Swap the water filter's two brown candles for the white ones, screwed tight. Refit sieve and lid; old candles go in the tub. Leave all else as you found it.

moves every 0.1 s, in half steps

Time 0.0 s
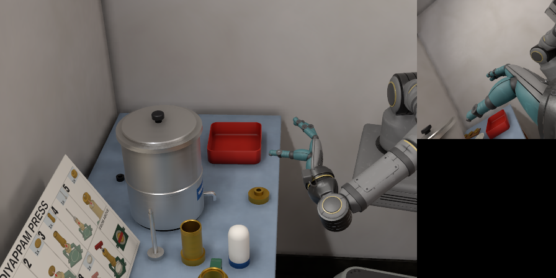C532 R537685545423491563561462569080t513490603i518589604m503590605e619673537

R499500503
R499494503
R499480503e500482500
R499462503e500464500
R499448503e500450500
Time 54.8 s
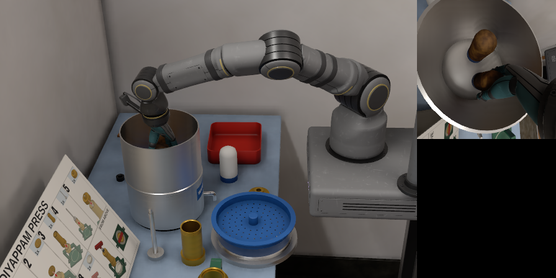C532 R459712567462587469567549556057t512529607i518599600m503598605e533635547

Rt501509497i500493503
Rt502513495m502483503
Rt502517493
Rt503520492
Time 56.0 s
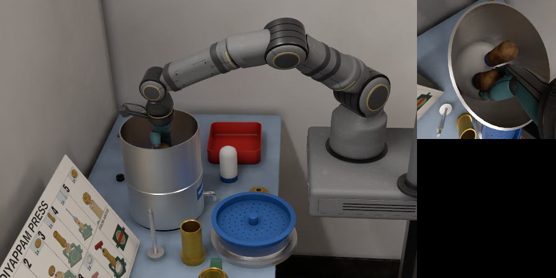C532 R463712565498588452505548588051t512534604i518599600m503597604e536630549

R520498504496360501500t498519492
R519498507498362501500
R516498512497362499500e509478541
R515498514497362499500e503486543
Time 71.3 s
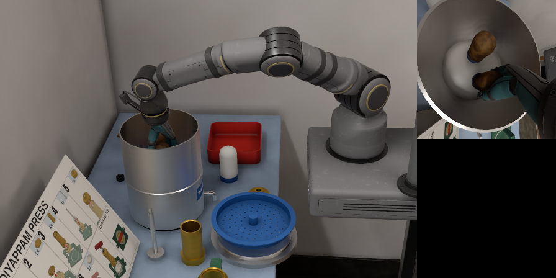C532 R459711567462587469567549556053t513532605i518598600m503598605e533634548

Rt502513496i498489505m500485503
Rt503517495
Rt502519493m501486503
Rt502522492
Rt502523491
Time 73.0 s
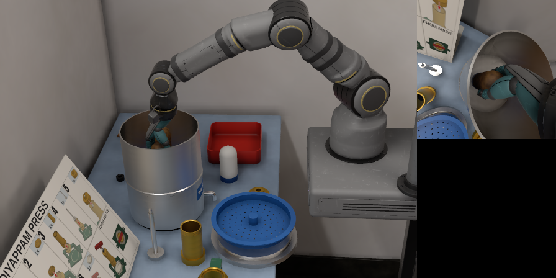C532 R468711568543588477424548543051t515534605i517599600m502597605e539623559

R506498519497362499500
R502498520499362498500
R499498521499360498500
R493498519499360496500
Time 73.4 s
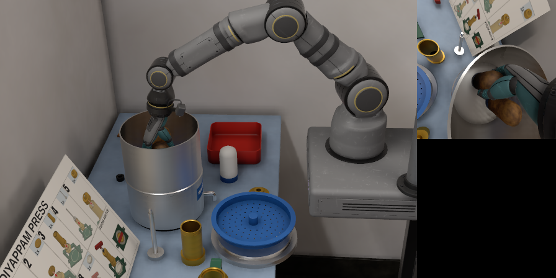C532 R468711573545588519419548467051t515534605i517599600m502597605e538623568

R489498518499362496500
R486498515501362497500
R483498512502362499500
R482498508502362499500e478526516
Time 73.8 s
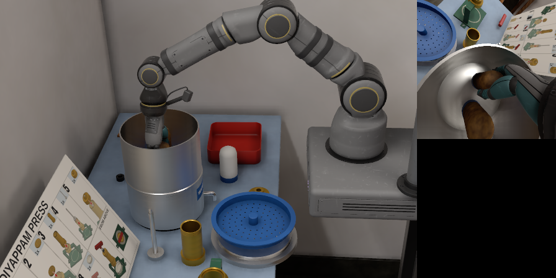C532 R464711576513587547474548416051t515534605i517599600m502597605e534626575

R480498504501362497500
R481496500504362499500
R482494495502366499500
R486492494503386501500
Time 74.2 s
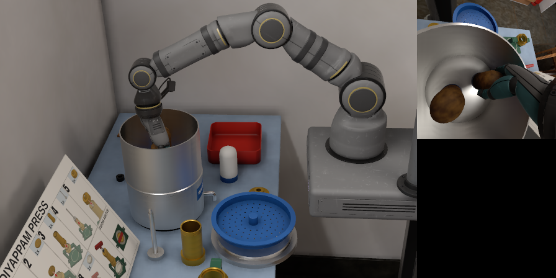C532 R459710575473587540548548427051t515534605i517599600m502597605e531631577

R488496495502414499500
R493496498503450501500
R496498501
hold
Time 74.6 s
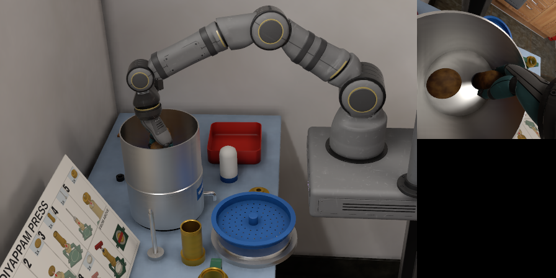C532 R458710574462587531568549445051t515534605i517599600m502597605e530632577

hold
R499474504
R499446504
R499408503
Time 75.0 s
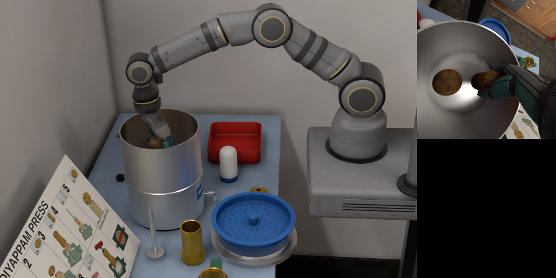C532 R458704575462587531567549445050t515534605i517598600m502596605e531631577

R500384500
R501378502
R507390508500502500500
R522414531500506500500
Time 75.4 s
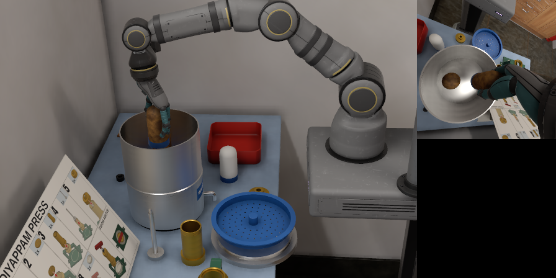C532 R458683575462587531567550444050t515534605i517598600m502596605e534626577

R539434557500510500500
R560452588500516500500
R572462607499520498500
R580470617499524498500
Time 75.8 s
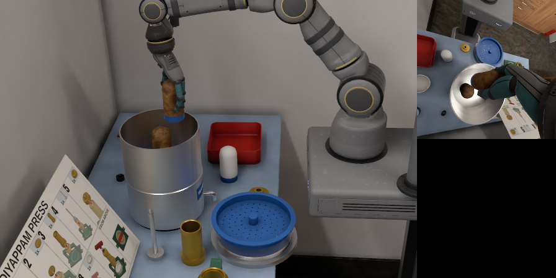C532 R469674592465587535560549437050t515534605i517598600m502596605e544618581

R580474619500526500500
R582480618500528500500
R582484618500528500500
R582500617499530498500
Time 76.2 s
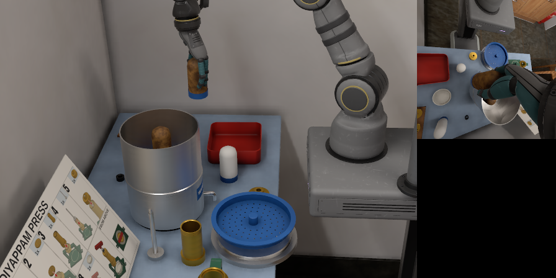C532 R485671614471587541548550428050t515534605i517598600m502596605e555612585

R577518616500530500500
R573546609500530500500
R569566602500530500500
R564584595500530500500
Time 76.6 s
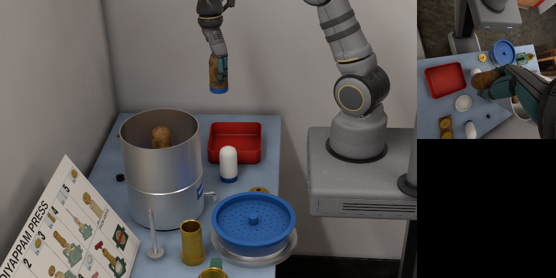C532 R499680634480587545533550420050t515534605i517598600m502596605e559611589

R561592592500528500500
R560598588500526500500
R559598586500524500500
R555594581500522500500
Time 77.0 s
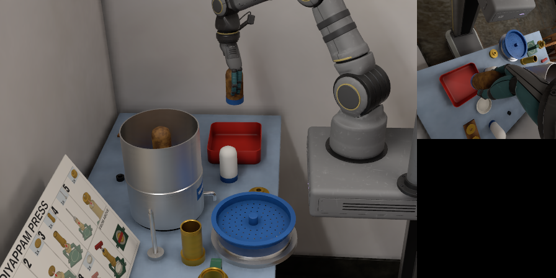C532 R510699651487587548519549415050t515534605i517598600m502596605e558615596

R551586574500518500500
R539566557500514500500
R527544539e489522525
R512522519500504500500
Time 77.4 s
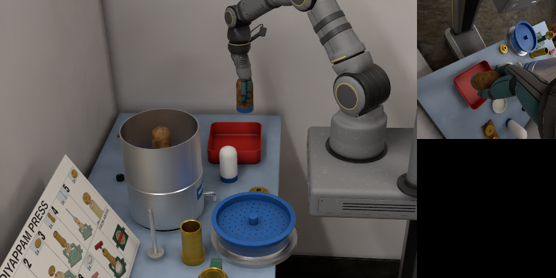C532 R518711661491587548512549414050t515534605i517598600m502596605e556620604

R504508507
hold
hold
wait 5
R501524496
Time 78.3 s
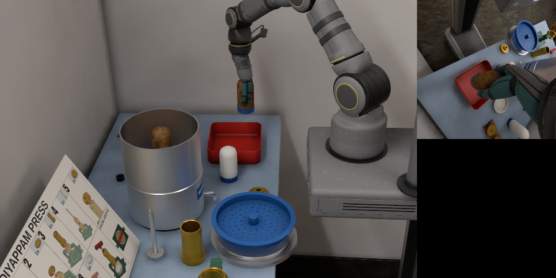C532 R518711662491587548511549414050t515534605i517598600m502596605e556621605

R500552494496500501500
R500578494
R501588496496500499500
R501594496
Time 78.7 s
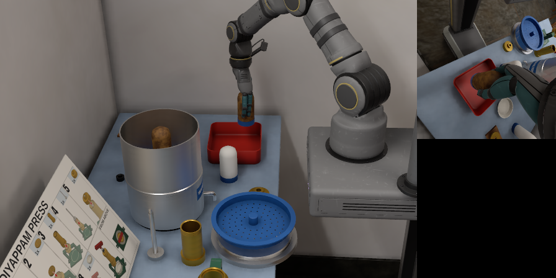C532 R518724661491588547511548413050t515534605i517598600m502596606e553626609

R499590498498500501500
R499572498
R499552498
R500538500
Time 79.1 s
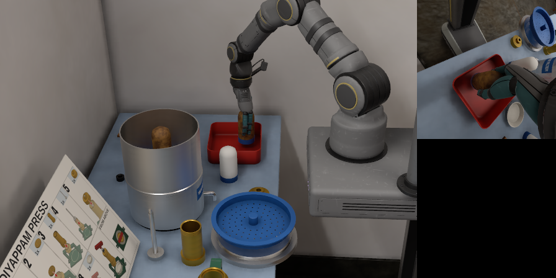C532 R518738661491588546511547412050t515534605i517598600m502596606e550633614

R500530500
R500518500
hold
hold
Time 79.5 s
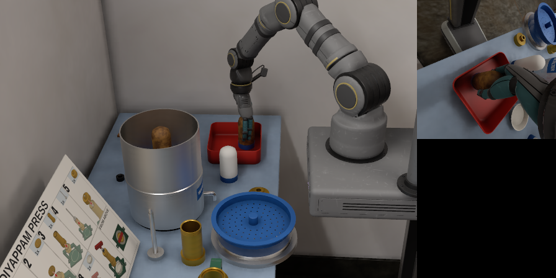C532 R518742661491588546511547412050t515534605i517598600m502596606e549635615

hold
Rt493481502i501508495m500513495
Rt491479501i503506496m501516493
Rt490479501i504506496m501516493
Rt495484499i503508494m500513492
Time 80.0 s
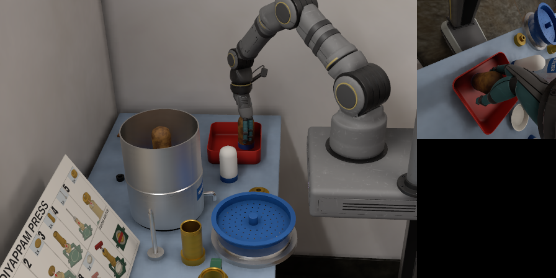C532 R518743661491588546511547412077t507517607i520603597m503610600e549635615

R500500500t503503499i501509493m500507496
Rt506511499i500507495m500503499
Rt506515499
Rt504511499m500498501
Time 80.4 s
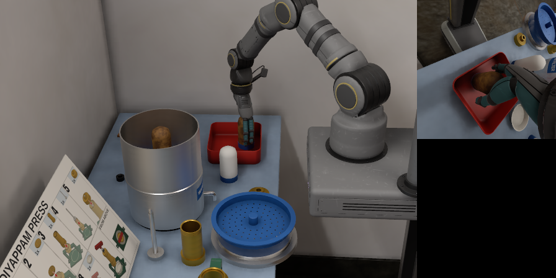C532 R518743661491588546511547412080t511522606i521612591m503616597e549635615

hold
hold
R500476500
R498448501t500499500
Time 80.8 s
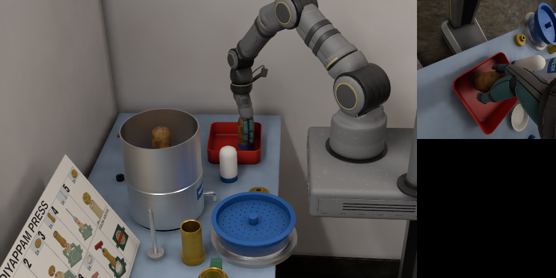C532 R518742661491588546511547412073t513528605i521612591m503614597e549635615

R498414501
R499394498
R497400490500498500500
R491422478502496499500
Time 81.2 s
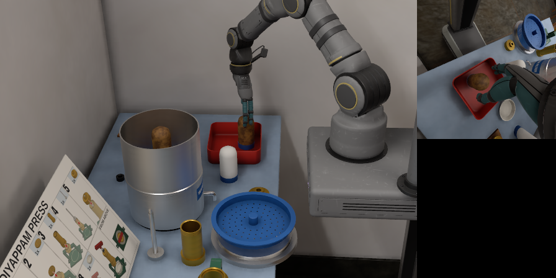C532 R518724660490588546511547413074t512527605i521612591m503614597e554626609

R477450449504490499500t500501500
R464470415506482498500
R453486387506474498500
R449498374508470499500
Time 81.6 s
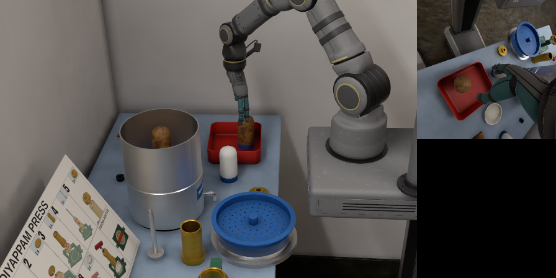C532 R512717646486587548521550416073t513527605i521612591m503614597e555618600

R449504374508470499500
R452504383508474499500
R462504409504480501500
R473502437503488501500t500499500
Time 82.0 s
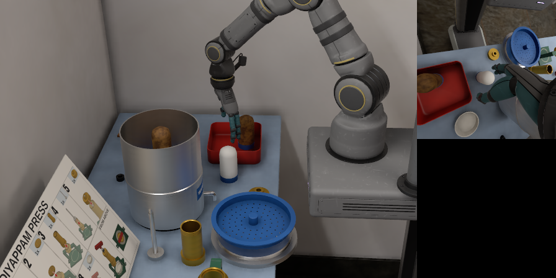C532 R503718625478584550534554423073t512527605i521612591m503614597e554615591

R487502466
hold
hold
Rt500501500
hold
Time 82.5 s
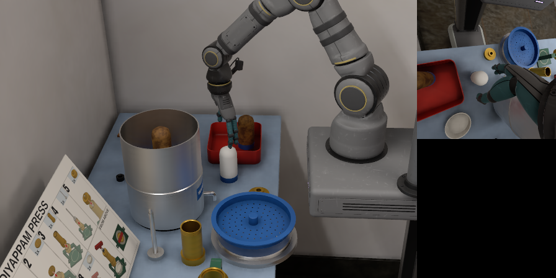C532 R501718621476584549536555424073t512527605i521612591m503614597e553614589

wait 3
Rt500499500
hold
hold
R500520500499500498500e485508500
R501542502e475518506
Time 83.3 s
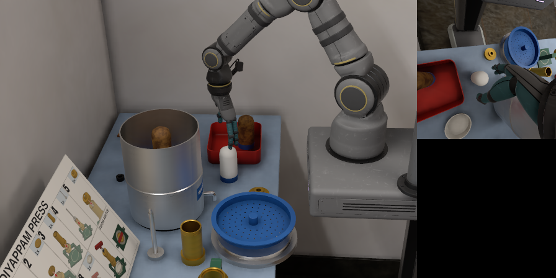C532 R501720621477584549536554424074t512527605i521612591m503614597e553615589

R500562500497500499500t500501500
R498570501496500499500
R500572500
R500570500497500499500
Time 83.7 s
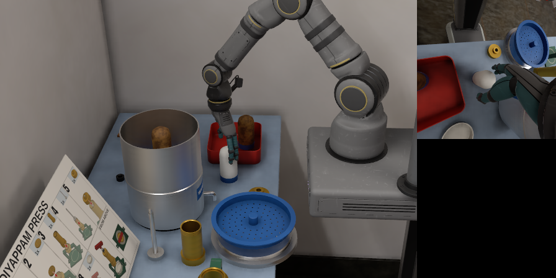C532 R501733621478585547537552423073t512527605i521612591m503614597e546620593

R501558497
R501546497t500499500
R499534498
R500526500
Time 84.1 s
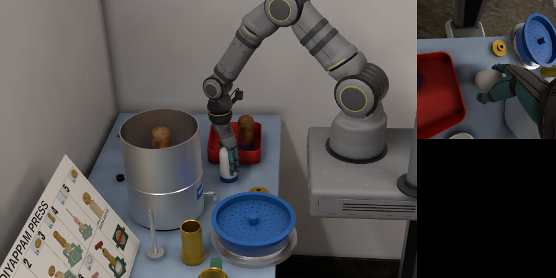C532 R501742620478585547537552423074t512527605i521612591m503614597e542625596

R500516500
hold
Rt500501500
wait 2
Rt501489500i499492506m500487506
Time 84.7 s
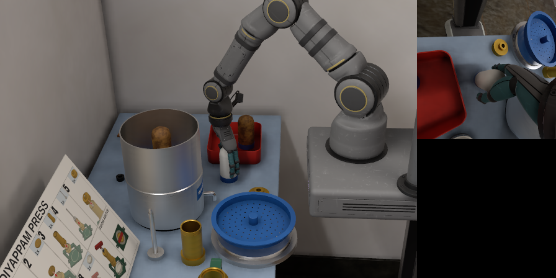C532 R501743620478585547537552423073t512527605i521612591m503614597e541627596

Rt500491500i498492506m500486507
Rt501510498i498492506m500486506
Rt502521496i499493504m500489503
Rt502521496i499492505m501488503
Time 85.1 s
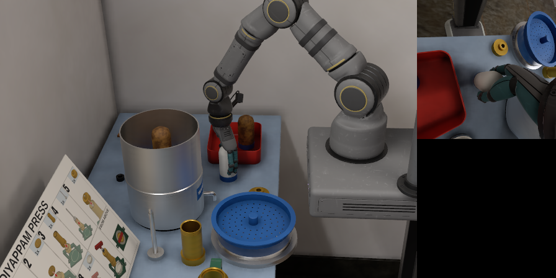C532 R501743620478585547537552423054t514533604i519601598m503600603e541627596

Rt502514496i499491505m501486503
Rt501514495m502484504
Rt500517493i500492504m502484503
Rt500522492i500490505m503484503
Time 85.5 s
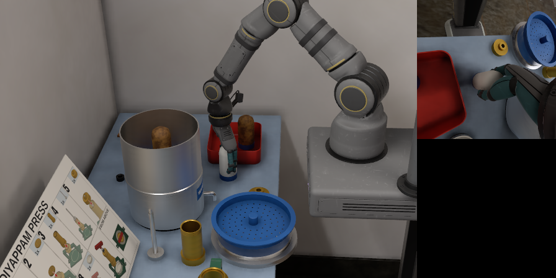C532 R501743620478585547537552423051t514534604i519598600m503596605e541627596

Rt500524490
Rt500524490i499491504
Rt500524490
hold
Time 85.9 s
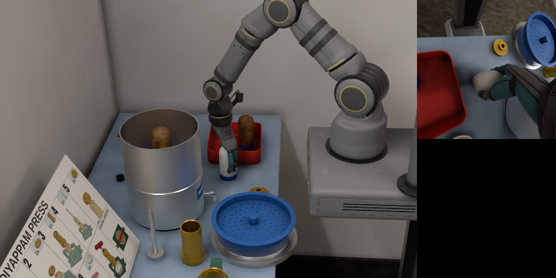C532 R501743620478585547537552423051t512534605i520598600m504596605e541627596

R500498500
R500478500
R499450498
R496414487500496500500
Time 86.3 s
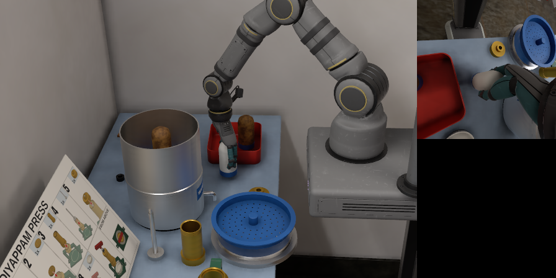C532 R501737620478585547537552423050t512534605i520598600m504596605e543624595

R493386471498492501500
R490374449498488501500
R487372433497486499500
R484374425499484498500
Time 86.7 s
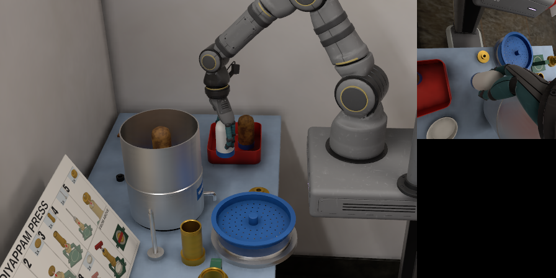C532 R499714610474586544543551426050t512534605i520598600m505596605e554614587

R484374423499482498500
R484374423498480501500
R484374423498480501500
R483374421497480499500
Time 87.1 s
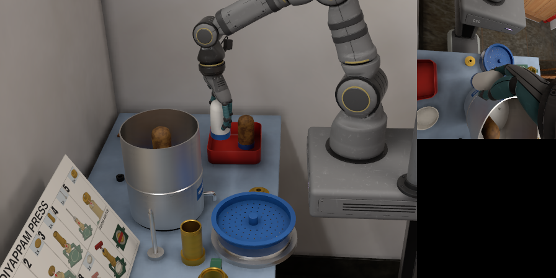C532 R496691596468586540551551431050t512534605i520598600m505596605e564607578

R477380423497480499500
R459400431497482499500
R433426442497484499500
R401460452497484499500
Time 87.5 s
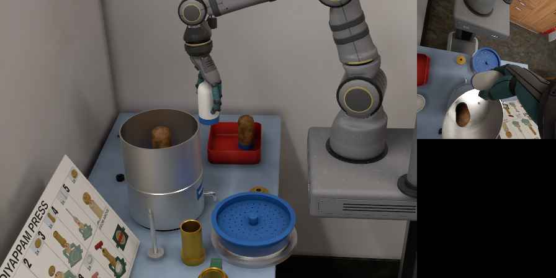C532 R487674583465587535560550437050t512534605i520598600m505596605e564607575

R376488462498484501500
R369504466498484501500
R375506471498486501500
R402506477
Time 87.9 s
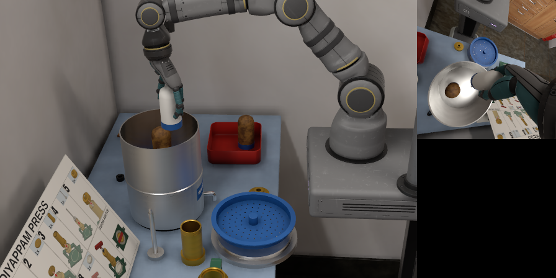C532 R464674576462587531566549442050t512534605i520598600m505596605e543619578

R432504486501494502500
R465502495
hold
hold
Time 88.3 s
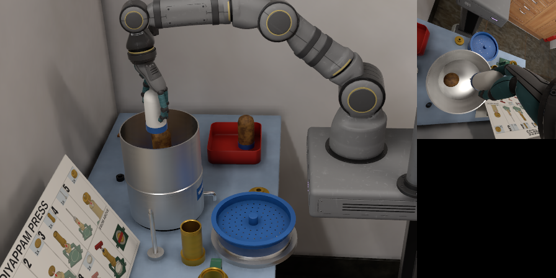C532 R457674575461587531566549444050t512534605i520598600m505596605e534627576

hold
hold
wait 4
R502522499497500499500
R503546497
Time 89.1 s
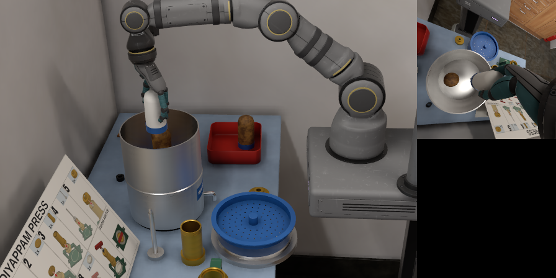C532 R458675575461587530566549444050t512534605i520598600m505596605e534627577

R503572497497500497500
R503584497
R502594499497500499500
R502594499
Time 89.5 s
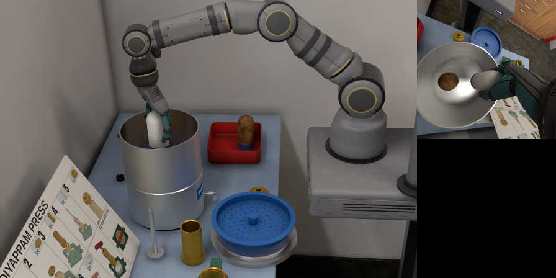C532 R458691574462588529567548443050t512534605i520598600m505596605e533628578

R502588499
R502576499
R503558501
R503540501
